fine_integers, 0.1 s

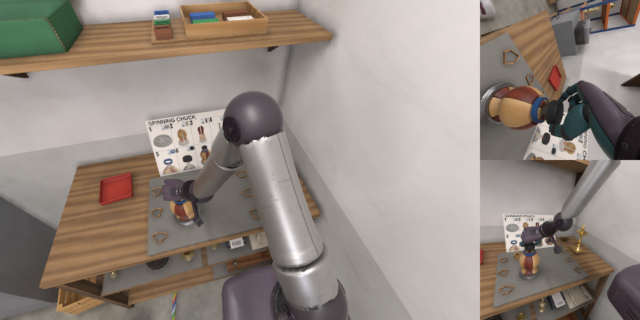R 491 341 210, 65 4 -76, -5 100 0, 32, tips 13 13 124, 17 75 125, 6 45 63, -10 43 56, -22 42 50. Camera 21 147 912, 65 -7 -75, -11 -99 0
49070,34137,21039,-627,24340,263,3202,1344,1301,12416,1678,7494,12510,609,4513,6305,-1029,4287,5553,-2201,4171,5030

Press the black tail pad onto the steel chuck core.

49064,34156,20649,-624,24328,270,1685,1438,4486,11721,1910,4534,11609,611,4522,6307,-1042,4312,5518,-2160,4171,5032
